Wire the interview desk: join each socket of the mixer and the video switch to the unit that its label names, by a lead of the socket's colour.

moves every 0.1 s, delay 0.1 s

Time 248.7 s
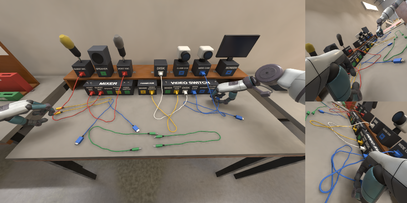C545 R603613363500600504413498549000t524546634i528566636m509554587e668538249 L373604324539587531433550446009t524463633i526421636m508446593e330539190 E500545

R484495507501489501500
R484497508501489501500
R486499509501491501500
R487501509501492501500
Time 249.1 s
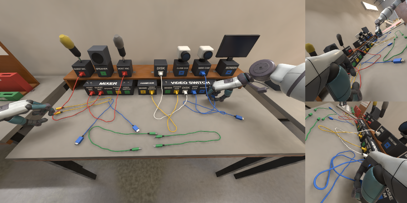C545 R597611366498600506406496535000t524546634i528566636m509554587e665537256 L373604324539587531433550446009t524463633i526421636m508446593e330539190 E500545

R487501509501492501500
R487500510501492501500
R487501510501492501500
R489501508501493500500
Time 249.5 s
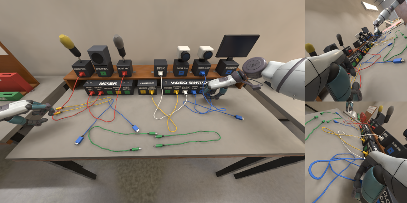C545 R591611369496600507403494523000t524546634i528566636m509554587e662538263 L373604324539587531433550446009t524463633i526421636m508446593e330539190 E500545

R493501505501495500500
hold
hold
hold
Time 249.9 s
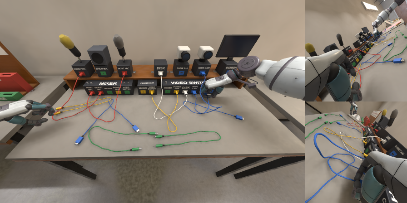C545 R588611372495600508402494516000t524546634i528566636m509554587e660538267 L373604324539587531433550446009t524463633i526421636m508446593e330539190 E500545

hold
hold
hold
hold
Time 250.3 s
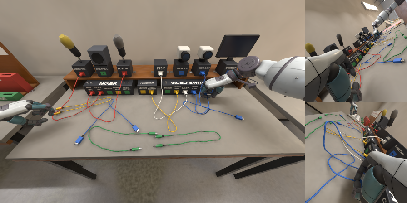C545 R588611372495600508402494516000t524546634i528566636m509554587e660539267 L373604324539587531433550446009t524463633i526421636m508446593e330539190 E500545

hold
hold
hold
hold
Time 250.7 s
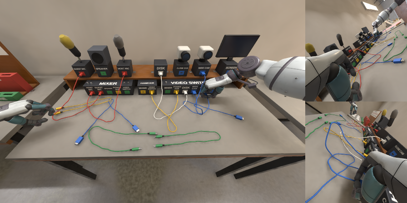C545 R588611372495600508402494516000t524546634i528566636m509554587e660538267 L373604324539587531433550446009t524463633i526421636m508446593e330539190 E500545

hold
hold
hold
hold
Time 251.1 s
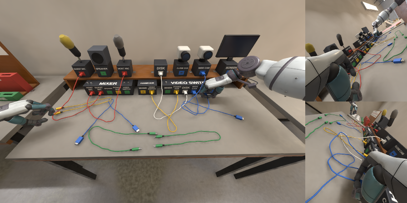C545 R588611372495600508402494516000t524546634i528566636m509554587e660538267 L373604324539587531433550446009t524463633i526421636m508446593e330539190 E500545

hold
R499503505e497497506
R499505509
R498505512
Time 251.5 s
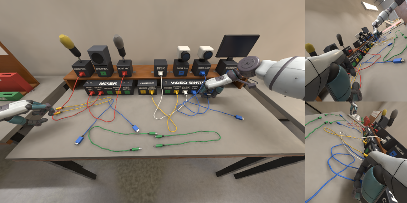C545 R588612372495600508402494516000t524546634i528566636m509554587e660538267 L373604324539587531433550446009t524463633i526421636m508446593e330539190 E500545

R499504511
R500502510
R500500507
R500499505
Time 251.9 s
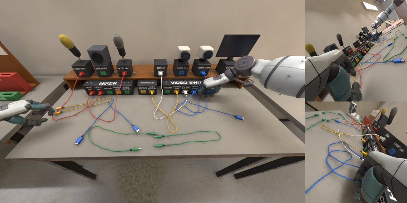C545 R588613376495600508402494516000t524546634i528566636m509554587e658538271 L373604324539587531433550446009t524463633i526421636m508446593e330539190 E500545

hold
hold
hold
R501500505
R501500509
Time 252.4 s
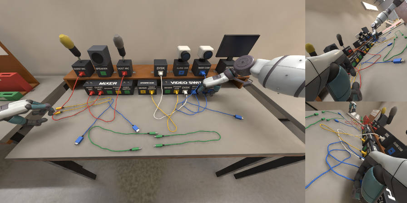C545 R588613378495600508402494516000t525546634i528565636m509554587e657538272 L373604324539587531433550446009t524463633i526421636m508446593e330539190 E500545

R501499512m500500501
R501499513
R501498511
R502496511
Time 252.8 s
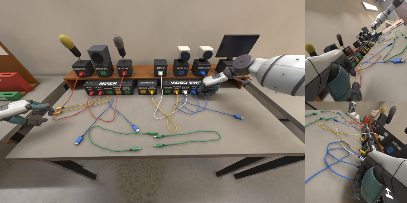C545 R588613380495600507401494516000t526546634i528565636m509554587e656539275 L373604324539587531433550446009t524463633i526421636m508446593e330539190 E500545

R501498512
R500500512
R501502512
R504503512
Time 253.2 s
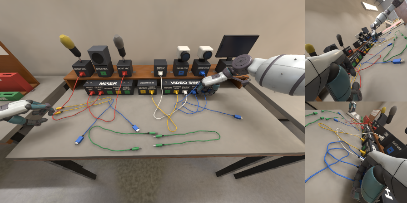C545 R588613381495600508401494516000t526545634i528565636m509554588e655539276 L373603325539587531433550446009t524463633i526421636m508446593e330539191 E500545

R506501512
R507500513
R505499513
R503499513
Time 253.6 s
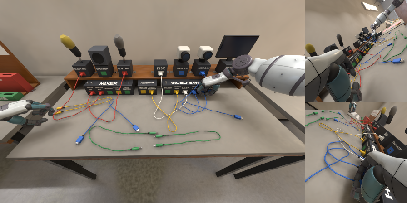C545 R588613381495600508401494515000t526546633i529565636m509554588e656540276 L373604325539587531433550446009t524463633i526421636m508446593e331539191 E500545

R502500513
hold
hold
R501500506e499494502
R500500500e501495499
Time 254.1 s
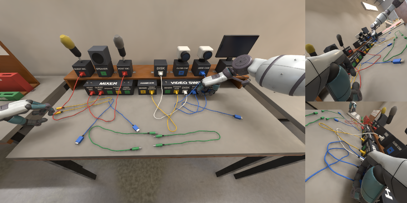C545 R588613381495600508401494515000t526546633i529565636m509554588e656540276 L373603325539587531433550446009t524463633i526421636m508446593e330539191 E500545

R500500499t498502499i500500499m500500501
Rt499496499i499508499m500500504
R499500501t499493500i498513499m500500505
Rt499492501i498513500m500501504
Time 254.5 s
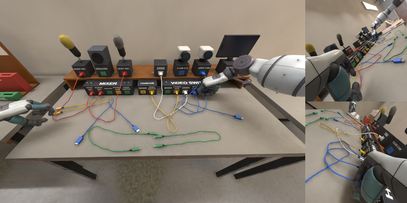C545 R588613379495600508402494516000t525545633i528567635m509554589e656539273 L373604324539587531433550446009t524463633i526421636m508446593e330539190 E500545

Rt499493501i498510501m500501503
Ri499503500
Rt500499500
R500498500t500501500i500499500
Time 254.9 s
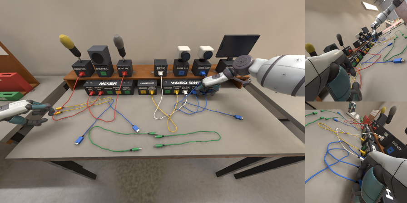C545 R588613380495600508402494516010t524536634i526580635m509554593e656539274 L373604324539587531433550446009t524463633i526421636m508446593e330539190 E500545

R500489495
R500478489m499500500
R501471477
R501472466
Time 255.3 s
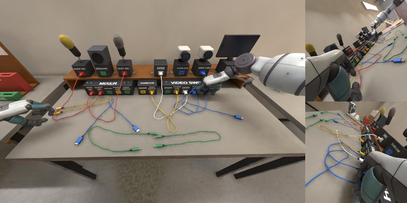C545 R588609378495600508402494516009t524537634i526579635m509555594e658537271 L373604324539587531433550446009t524463633i526421636m508446593e330539189 E500545

R503476456499502500500m500500499e520490460
R505480451499506500500t500498500i500502500e521492453
R510483454499515500500e522494445
R515486462499524500500
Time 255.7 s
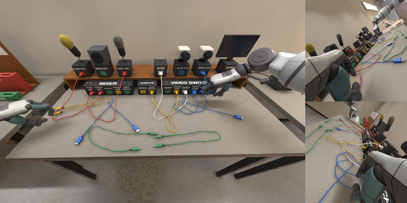C545 R589599362496600508402494520009t524537634i526579635m508555593e665534257 L373604324539587531433550446009t524463633i526421636m508446593e330539190 E500545

R518490474498530500500
R519492482498532500500
R518495487498533500500
R518497488499533500500
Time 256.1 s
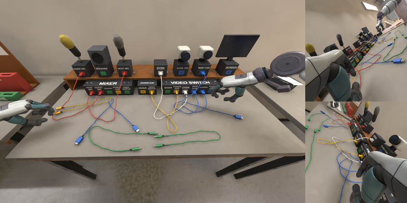C545 R595594350499600507417495555012t524535634i526581635m508555593e671534236 L373604324539587531433550446009t524463633i526421636m508446593e330539190 E500545

R518499487499532500500
R519501486499532500500
R518503487498532500500
R518506487498533500500
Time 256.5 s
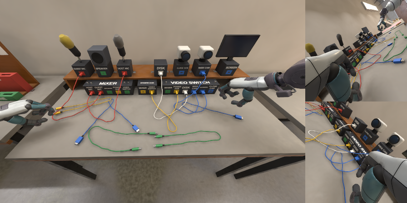C545 R603594345502600505449497586012t524535634i526581635m508555593e674536223 L373604324539587531433550446009t524463633i526421636m508446593e330539190 E500545

R518509487499533501500
R518512486499533500500
R518513486499532500500
R517515487499532500500
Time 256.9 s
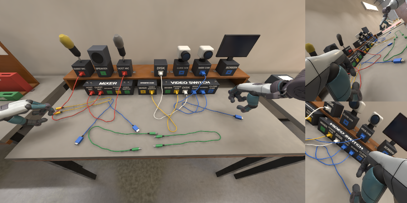C545 R610597339503600502492498600012t524535634i526581635m508555593e674538215 L373604324539587531433550446009t524463633i526421636m508446593e330539190 E500545

R517517487499532501500
R516519488498530501500
R512523491498521500500
R506526495499511499500
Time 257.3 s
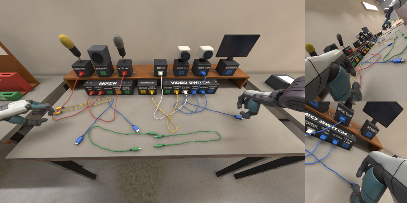C545 R617603334501600500535499594012t524535634i526581635m508555593e674538214 L373604324539587531433550446009t524463633i526421636m508446593e330539190 E500545

R501519498499504499500
R500509500
hold
R500500500500500500500
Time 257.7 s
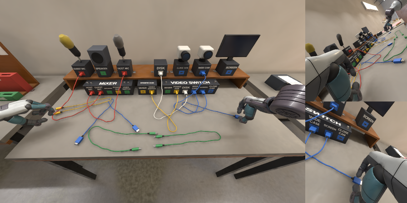C545 R619610332502600499544500590012t524535634i526581635m508555593e674538216 L373604324539587531433550446009t524463633i526421636m508446593e330538189 E500545

hold
R500503504
R500508511
R500513515500499500500
R501516514
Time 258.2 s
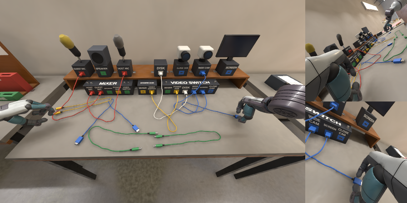C545 R619611334502600499544500590012t524535634i526581635m508555593e674538219 L373604324539587531433550446009t524463633i526421636m508446593e330539190 E500545

R500516509
R500515504
R500512501
hold
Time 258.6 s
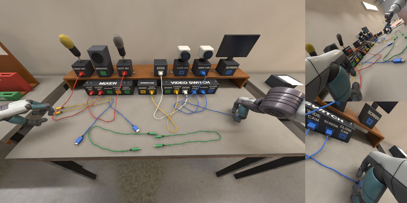C545 R619618338502600499544500590012t524535634i526581635m508555593e673539223 L373604324539587531433550446009t524463633i526421636m508446593e330538190 E500545

hold
hold
Rt500505499i500497500
Rt500506499i500495500
Rt500505500
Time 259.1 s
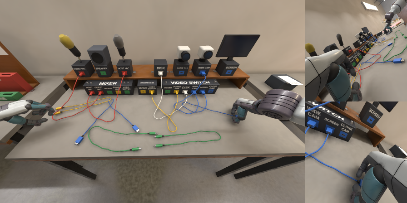C545 R619619338502600499544500590011t524536634i526580635m508554593e673539223 L373604324539587531433550446009t524463633i526421636m508446593e330539190 E500545

Ri501495500
Ri501495500
Rt500502500i501495500
Rt500503500i500495500
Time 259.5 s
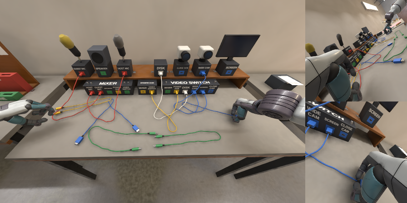C545 R619619338502600499544500590003t524541634i527574635m508554593e673539223 L373604324539587531433550446009t524463633i526421636m508446593e330539190 E500545

Rt500504500i500495500
Rt500504500i500495500
Rt500504500i501495500
Rt500504500
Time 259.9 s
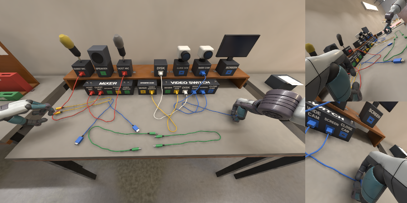C545 R619619338502600499544500590000t524545634i527568636m508554593e673539223 L373604324539587531433550446009t524463633i526421636m508446593e330539190 E500545

Rt500501499i500498499
Rt500504498i500496498m500500498
Rt500504497m501500496
hold
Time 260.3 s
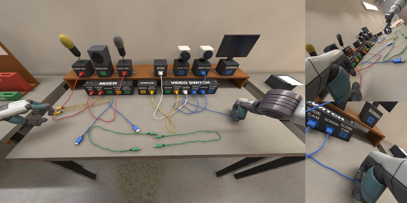C545 R619619338502600499544500590000t524546634i527567636m508554592e673539223 L373604324539587531433550446009t524463633i526421636m508446593e330539190 E500545

Ri501496498m500500496
hold
Rm500500498
hold
